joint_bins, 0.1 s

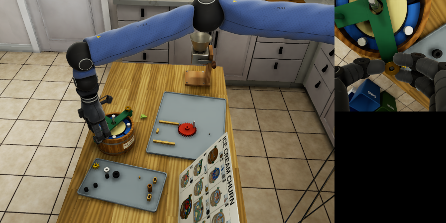R joints 88 11 -102 49 -79 7 -10, 995 -82 113, 0 2 -100, -76 65 1, 13, tips 0 -19 158, 15 13 159, -15 19 160. Torso joints 882. Base. Camera 581 627 947, 14 -73 -67, -98 -20 1

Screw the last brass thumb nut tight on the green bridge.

129 128 127 129 129 129 129 0 128 128 128 128 128 128 128 128 128 128 128 128 128
